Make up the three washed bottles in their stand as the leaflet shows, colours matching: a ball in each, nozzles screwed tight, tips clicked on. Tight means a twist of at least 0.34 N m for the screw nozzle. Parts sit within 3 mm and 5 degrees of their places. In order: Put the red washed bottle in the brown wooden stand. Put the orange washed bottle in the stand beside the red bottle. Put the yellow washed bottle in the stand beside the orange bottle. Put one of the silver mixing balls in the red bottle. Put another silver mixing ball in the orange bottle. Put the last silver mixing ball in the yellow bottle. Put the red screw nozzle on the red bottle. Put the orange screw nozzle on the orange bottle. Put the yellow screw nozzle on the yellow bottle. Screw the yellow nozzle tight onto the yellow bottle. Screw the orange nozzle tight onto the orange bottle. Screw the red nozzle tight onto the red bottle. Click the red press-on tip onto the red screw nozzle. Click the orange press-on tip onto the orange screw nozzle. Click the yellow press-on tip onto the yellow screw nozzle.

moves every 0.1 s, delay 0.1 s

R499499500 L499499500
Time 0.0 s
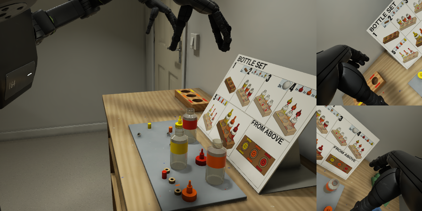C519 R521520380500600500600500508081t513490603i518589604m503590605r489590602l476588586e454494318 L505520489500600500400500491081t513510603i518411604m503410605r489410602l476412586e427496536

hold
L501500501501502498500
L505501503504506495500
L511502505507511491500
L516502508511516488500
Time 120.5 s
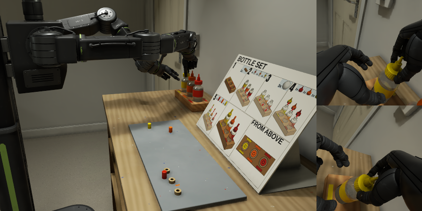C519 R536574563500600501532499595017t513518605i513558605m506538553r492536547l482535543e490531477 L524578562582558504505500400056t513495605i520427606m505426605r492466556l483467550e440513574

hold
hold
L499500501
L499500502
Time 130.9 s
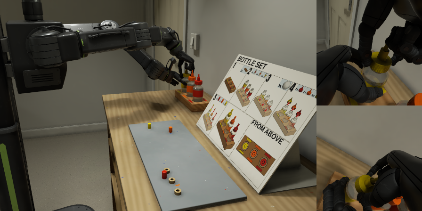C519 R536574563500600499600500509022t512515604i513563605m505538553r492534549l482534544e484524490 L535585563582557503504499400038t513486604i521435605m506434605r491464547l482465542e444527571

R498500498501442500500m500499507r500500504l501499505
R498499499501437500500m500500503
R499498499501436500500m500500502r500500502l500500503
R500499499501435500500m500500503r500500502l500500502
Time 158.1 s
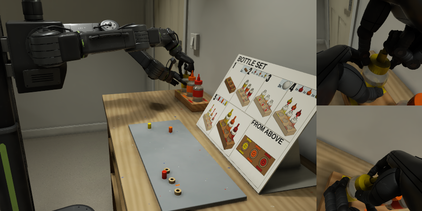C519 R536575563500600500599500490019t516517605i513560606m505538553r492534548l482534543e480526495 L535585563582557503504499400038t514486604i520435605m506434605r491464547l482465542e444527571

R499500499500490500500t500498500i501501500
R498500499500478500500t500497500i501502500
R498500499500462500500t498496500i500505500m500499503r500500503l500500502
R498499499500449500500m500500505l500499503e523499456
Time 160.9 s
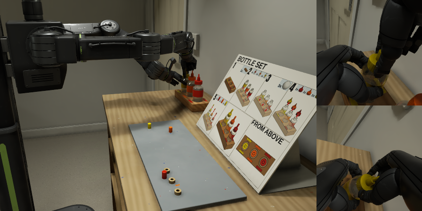C519 R535576563499600499553501585014t511522604i513561606m505537560r492533554l482533549e491529476 L535585563582557503505499400038t514486604i520435605m506434605r491464547l482465542e444526571

R499499501501546499500t507540478i506459478m500500497r500500497l501500498 Lt502460484
R500499501500539499500t508540478e492488518
R500499500500526499500m500500497r500500498l500500498
Rt512540478r500500498l500500498
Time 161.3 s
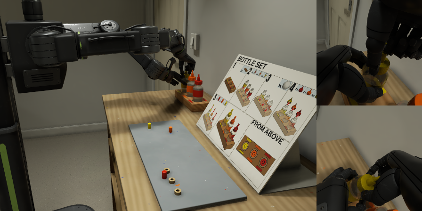C519 R535576563499600501586500551013t506523604i515560605m505537558r492533551l483533546e489525479 L535585563582557503504499400038t513486604i520435605m506434605r491464547l482465542e444526571

hold
Rt515540477m500500497r500500498l500500498
hold
Rt516540477i504460478r500501498l500501499
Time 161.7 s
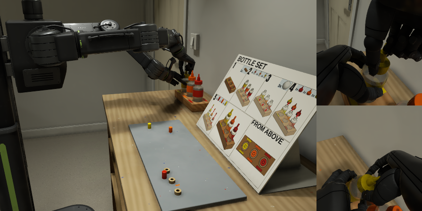C519 R535576563499600501587500549013t506523604i516560605m505538557r492533549l482533544e489525480 L535585563582557503504499400038t513486604i520435605m506434605r491464547l482465542e444526571

R499499500499506499500
R499499501499516499500
R498499502500520499500t517540477i505460479m500500498r499501499l500501499
hold
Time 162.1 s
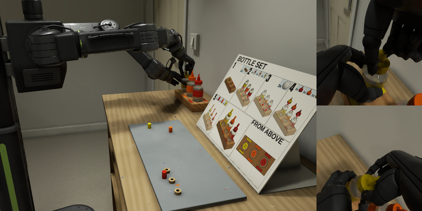C519 R535576564500600501593500536014t508523604i515560605m505538556r492534548l482534543e488524482 L535585563582557503504499400038t513485604i520435605m506434606r491464547l482465542e444526571

hold
R499499500499504500500
Rt517541476m501500498r500501500
hold
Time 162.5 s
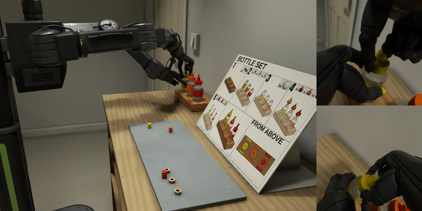C519 R535576564499600501595500533014t509523604i515560605m505538556r491535547l482535543e487525484 L535585563582557502504499400038t513485604i520434605m506433606r491464547l482465542e443526572

hold
R499499500499507499500
R499499500499511499500
R499499501499511499500
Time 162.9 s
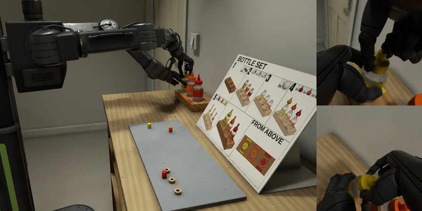C519 R535576564500600501596500528014t509523604i515560605m506538556r492535547l482535543e486525485 L535585563582557502503499400038t512485604i520434605m506433606r491464547l482465542e443526572

Rt517541475m500500498r500501499
R498499501
R498499500500502500500
Lt505461485i497523494m499523492
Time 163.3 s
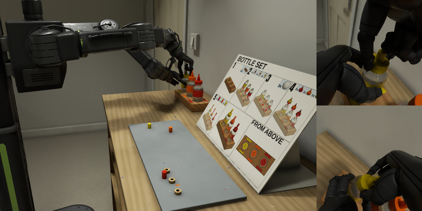C519 R535576564500600500597500523014t509523604i514560605m506539554r492536547l482535543e486525487 L535585563582557502503499400038t512485604i520434605m506433606r491464547l482465542e443526572

hold
R499499501500503500500
R498499502500507500500
R498499502500508500500
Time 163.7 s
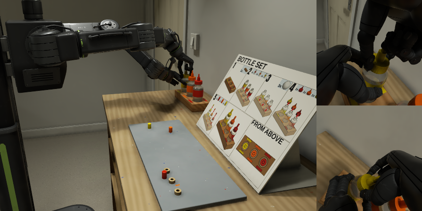C519 R535576564500600500598500520014t509523604i514561605m506539554r492536547l482535543e485525487 L535585563582557502503499400039t513485604i520434606m507433606r491464547l482465542e443526572

hold
hold
hold
hold
R498499501500498500500t511523492i502477493 Lt502479495i499512498m499512497
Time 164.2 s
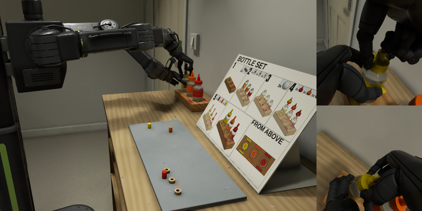C519 R535576564500600501599500517014t509523604i514561605m506539554r492536547l482535543e485525488 L535585563582557502503499400039t513485604i520434606m507433606r491464547l482465542e443526572

R498499501500494500500t499500500i500499500 L500502499501498500500t501500500i500501500m500501500
R498499500500491500500t500499500i499501500 Lt500501500i500499500m500499500
R498499500499489499500t502499500i499502500 Lt499502500i500499500m500499500
R499499499499488499500t502499500 Lt499502500i499498500m500499500
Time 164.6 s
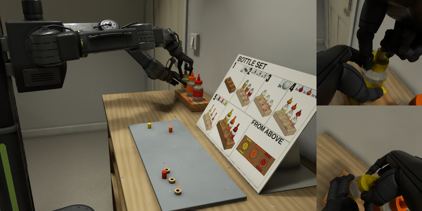C519 R534576565500600501597500524018t507520604i514563605m506538554r492536547l482535543e486525486 L535586563582557503504499400043t514487604i520432606m507431606r491464547l482465542e444527571

R499499499500488500500t501499500i500502500 L497498498500499500500t499502500i499498500m500498500
R499499499500488500500t502489500i499509500m500499503r500499503l500500502 L488492498t500509500i500492500m499493499r500502502l500501503
R499497499500487500500t504488500i499508500m500499504l500499503e503499493 L479485497500500500500m498492499r500501502
R499488499500481500500t504492500i499504500m500500505r500498506l501498503 L473479493500502500500t500506500i500494499m498495499r500502505l501502505
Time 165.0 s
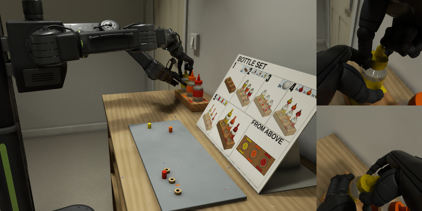C519 R535575565500600500592500539029t510512604i514570606m506537556r492535549l482534545e487525483 L532584562582557504505499400057t513494604i520424606m506424606r491465549l482466545e443524572

R498477499500473500500t502499500i499499500m500500505r500500503l500499504 L472477485500504500500i500500499m499501499r500500504l500500503
R499465497501463500500i500497500m500499504r500500503 L484481471500506500500i500503500m500504500r500500503l500500502
R500460493501454500500i499497500r500500502l500500503 L498488460500508500500r500500502l500500501
R505468480501449500500i500498500 L507495459500508500500t500499500l500500501
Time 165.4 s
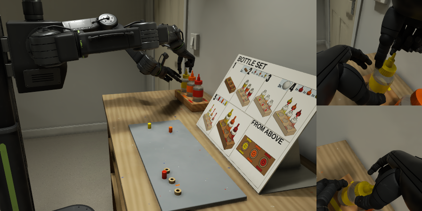C519 R534568565500600499576500565030t512511604i513569606m506537561r492535553l482533548e490522477 L526578557582557500500499400058t513496604i520425605m505425605r491465553l482466548e442518574

R509481467501447500500m500500501r500500502 L509498465500507500500i500501500r500500502l500500501e507509485
R511492458501446500500t500501500r500500501 L505499478500505500500
R511498455501447500500
R510500460501452500500r500499501 Lr500501501l501500501
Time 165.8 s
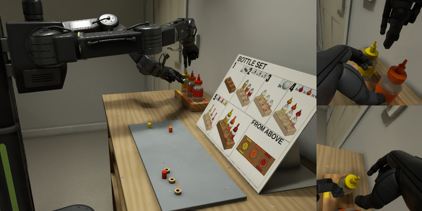C519 R538562554500600499526501597028t512511604i513568606m506537562r492535555l482533550e493526470 L529578546582557494493500400056t513495604i520426605m506426605r491466555l481466549e443520570

R506502468501459501500
R502501480500473501500 L499499500
Ll500501500
hold
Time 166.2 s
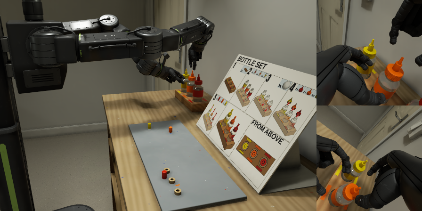C519 R541562544500600500482500598028t512512604i513567606m506537562r492534556l482533550e491527474 L529578545582557494492499400056t513495604i520426605m506426605r492466556l482466550e443520570

R497500498500498500500 Ll500501500
hold
hold
hold
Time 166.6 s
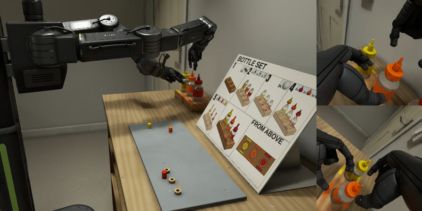C519 R540562544500600501480499598028t512512604i513567606m506537562r492534556l482533550e491527475 L529578545582557493492499400056t513495604i520426605m506426605r492467555l482467550e443520570

R497507500 L506504500e502512498
R496515501499501500500 L513510499501500500500e504523494
R497523501 L519514498e505531491
R497526500 L520515498
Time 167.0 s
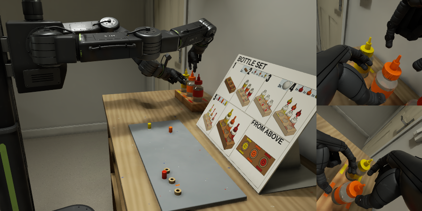C519 R540566544500600500481500598028t512512604i513567606m506537562r492534556l482533550e491529474 L533580545582557494492500400056t513495604i520426605m506426605r492467555l482467550e444526569

R497525499 L519514499e503534490
R497521499e499510502 L516512499e502532491
R498514499 L510509500
hold
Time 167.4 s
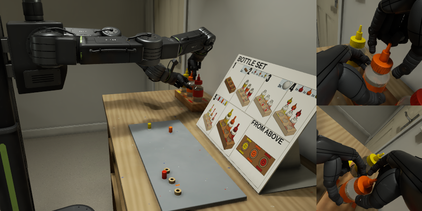C519 R540574544500600500481500598028t512512604i513567606m506537562r492534556l482533550e491533474 L539585544581558494492500400056t513495604i520426605m506427605r492467555l482467550e445535566

hold
hold
hold
Rm499500500
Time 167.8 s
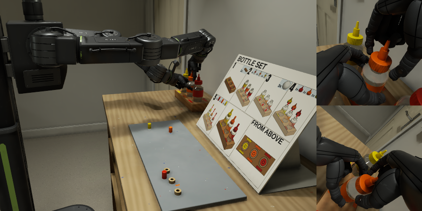C519 R540574544500600500481500598028t512512604i513567606m506537562r492534556l482533550e491533474 L539585545582557494492500400056t513495604i520426605m506427605r492467555l482467550e445536565

hold
Rt500502500i500497500 Lt500495501i500502500m500503500
Rt500505500i500495500 Lt500493501i500505500m500505500
Ri500495500 Lm500505500
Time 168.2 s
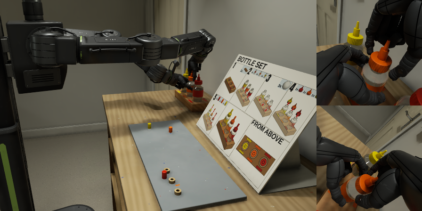C519 R540574544500600500481500598025t512513604i513565606m505537562r492534556l482533550e491533474 L539585545582557494492500400050t513491605i520429605m505429605r492467555l482467550e445536565

Rt500504500i500494500 Lt500496500i500505500m500505500
Rt500504500i499494499 Lt500497500i500505500m500505500
Ri499494499 Lt500501500i500505500m500501500
R497499499500501500500t500501500i500499500 Li500505500
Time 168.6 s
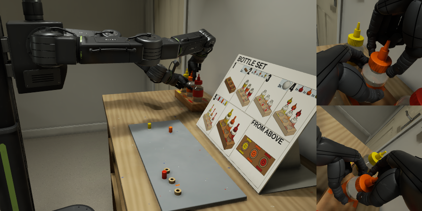C519 R540574544500600500481500598018t512517604i512560605m505536562r492534556l482533550e491533474 L539585545582557494492500400043t513489605i520434605m505433606r492467555l482467550e445536565

Rt501514497i502486497m501500499r500500499l500500499 Lt500492499i500503500m500504499
R497499499500503500500t503529490i505472489m501500497r500500497l500500498 Lt501475494i499510498m499512496r500500498l500500499
R498499500500514499500t505539482i507463480l501500498 Lt503462487i498517496m499519494l501500498
R498499500500529499500i507464481m500500497r500500497l501501498 L499500500t504460485i498520495m499520493r500500497e499507500
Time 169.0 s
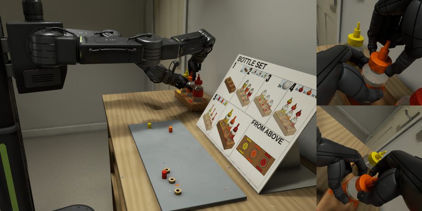C519 R540574544500600499486501599015t512520604i512558605m506537560r492534553l482533548e492533471 L540585545582557494492500400039t513487604i520435605m505434605r492467554l482467549e445536565

R498499499500545499500t505538482i508463480m500500497l501501498 L499501500t504459484i498522494m500522493l501499498e498510501
R497499499501556500500r500500498 L498501500t504460484r500500498l501500498e498510501
R497499500501563500500m500500497r500500498l500500498 L498501501r500500498l500500498e499507500
R497499501502565500500 Lr500500498l500500498e499506500
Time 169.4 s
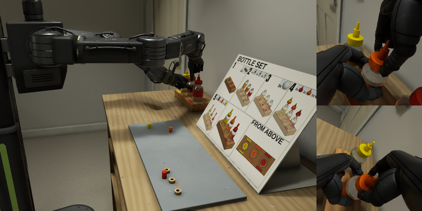C519 R540575544499600498551502586015t513520604i512558605m506537556r492534551l482534545e495530458 L539585544582557494492500400039t513486605i520436605m506435605r492467551l482467546e445538566

R498499502501566499500m500500497r500500498l500500498
R499499502501567499500 L499501501r500500498l500500498
R499499501500568499500e491486539
R499499501500567499500m500501499r500501499l500501499e486481551
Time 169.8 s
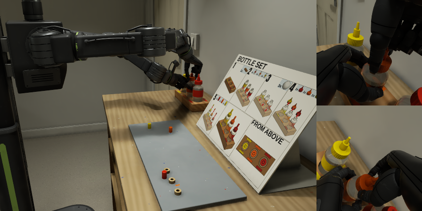C519 R540575544498600500593502537015t512520604i512558605m506537554r492534549l482534544e494525464 L539586545582557494492500400039t514486605i520435605m507435605r492467549l482467544e445539566

R499499500499560498500e482479556 Lr500499499l500499499
R499499500499551498500e479480554
R499498500499534498500m500500499r499501499
hold
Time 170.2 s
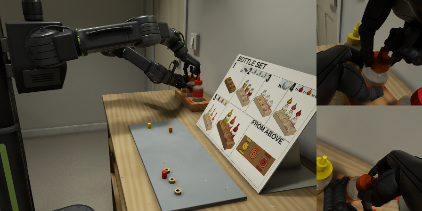C519 R540575544500600500598500478015t512520604i512558605m506538553r492535548l482535543e488518479 L539586545582557494492500400039t514486605i520435605m507435605r492466548l482466543e445539566

Lr500499499l500499500
hold
hold
hold
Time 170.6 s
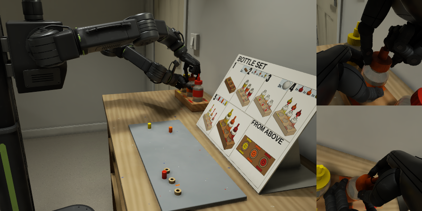C519 R540575544500600500596500472015t512520604i512558605m506537553r491535548l482535543e487518481 L539586545582557494492500400039t514486605i520435605m507435605r492465548l482465543e445539566

hold
Lr499499499
R500498501
hold
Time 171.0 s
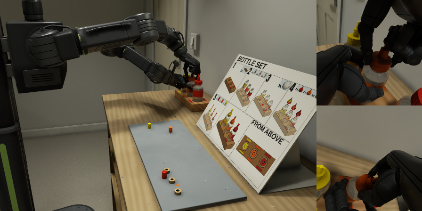C519 R540575544500600500596500472015t512520604i512558605m506537553r491535548l482535543e487518481 L539586545582557494492500400039t514486605i520435605m507435605r491464547l482465543e445539566

hold
hold
hold
Rt502521494i503479493
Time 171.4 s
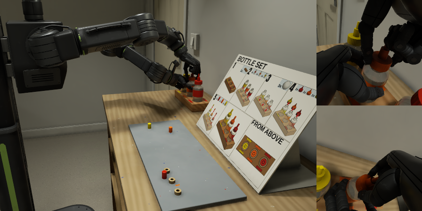C519 R541575545500600500596500472015t512520604i512558605m506537553r491535548l482535543e487518482 L540586545582557494492500400039t515486605i520435605m507435605r491464547l482465543e445539566

R499499499500499500500t501500500i500499500e498497503
R499499499500498500500t500499500i500501500e498495502
R499499500500495500500t500499500i500502500e498493499
R499499500500485500500t500499500i500502500e503493489
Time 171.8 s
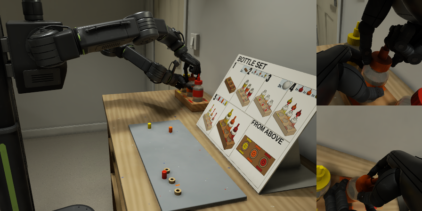C519 R541574545500600500597500476020t511517604i512560605m506537553r491535548l482535543e487516482 L539586545582557494492500400039t515486605i520435605m507435605r491464547l482465543e445539566

R499499500500471500500t500499500i500502500
R499499499500455500500t501493500i500506500m500499504r500499502l500500501
R499499499500444500500i500505500r500499505l501498503
R498499499500437500500t501497500i501503500m500500509l500498504
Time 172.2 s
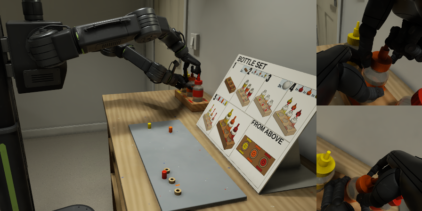C519 R541575545500600499597501526027t512511604i512566605m506536556r491534551l482534545e491514471 L539586545582557494493500400038t514486605i520435605m507435605r491464547l482465543e445539566

R498499499501435500500m500500508l500499502
R498498500501434500500t500502500m500500507r500500502l500500501
R499499500501434500500m499501506l500500501
R500499500501433500500t500501500m499502505r500500502
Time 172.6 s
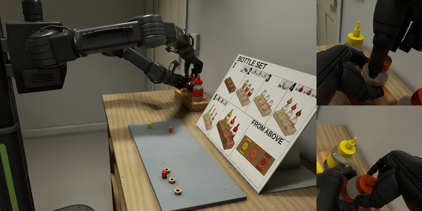C519 R540574545500600498553502585026t512513604i513566605m505536564r491534553l482533548e494521459 L539586545582557494493500400039t514486605i520435605m507435605r491464547l482465543e445539566

R500500500502434500500l500500501
R499500500502440501500r500500502l501500501
R498501500502450501500m500500498l501500501e488514551
R496500500502466501500l500500501
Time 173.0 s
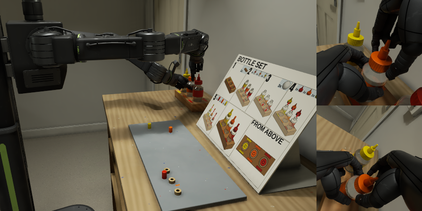C519 R541574544500600499491501600027t512513604i513566605m505538566r491534555l482533549e493530468 L539586545582557494492500400039t514486605i520435605m507435605r491464547l482465543e445539566

Rm500500497l500500501
Rl500500501
Rm500499498 Lt501460484
hold
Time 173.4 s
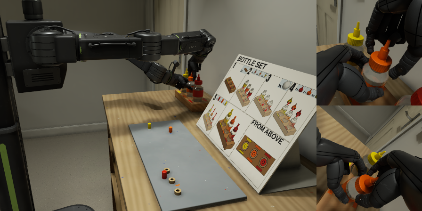C519 R540574544499600500481500598026t512513604i513566605m505537563r491534556l482533550e491530474 L539586545582557494492501400039t514486605i520435605m507435605r491464547l482465543e445539566

hold
Rt500505500i499495500
R498500500500501499500
Rt500505500i500495500
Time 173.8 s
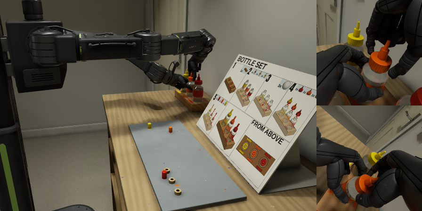C519 R540574545500600500481500598020t512516605i512562605m505536562r491534556l482533550e491530474 L539586545582557494493500400039t514486605i520435605m507435605r491464547l482465543e445539566

R498499500500503499500t500504500i500495500
R498499500500515500500t500499500i500495500
R498499499500529500500i500495500
R498499499500545500500t501505499i501496499e509483459
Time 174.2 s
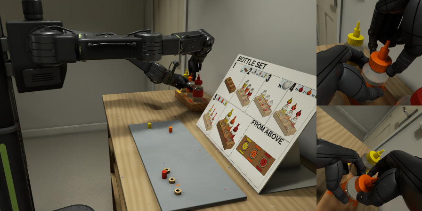C519 R541574545500600499495501600020t512516605i513559606m505536562r491534556l482533550e493530468 L539586545582557494492500400039t514486605i520435605m507435605r491464547l482465543e445539566

R498499499500556500500t501514497i501489497m500500498r500500498l500500499
R497500500501563500500t502521495i502481494m501500497l501500498
R497500500502565500500t503523494i503479493r500500497
R497499501502566499500i504478493m500500497l501501498
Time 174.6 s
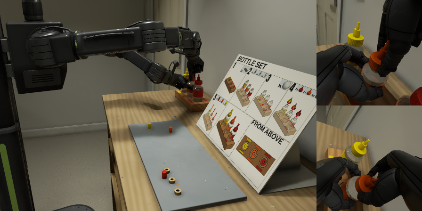C519 R540575544499600498566502575016t511519604i513558605m506537559r491534553l482533548e494519460 L539585544582557494492500400039t513486605i520435605m507435605r491464547l482465543e445539566

R498499501501567499500r500500498l501500498e489474533
R500499501501568498500i502478492m500500497r500500498l500500498
R500500501500567498500r500500498l500500498
R499499501500561498500t507522494m500500497r500500498l500500498
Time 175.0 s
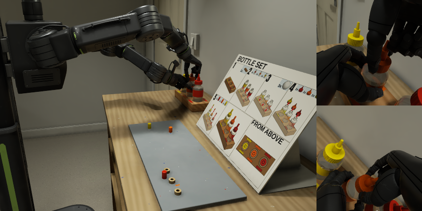C519 R541575544499600500598501519015t510519604i515558605m505537557r492534551l482533546e490512471 L539586545582557494492500400039t513486605i520435605m507435605r491464547l482465543e445539566

R498499500499551499500
R498499500499534499500t507523493m500500498r500501498l500501498
hold
Rm500501498r500501498
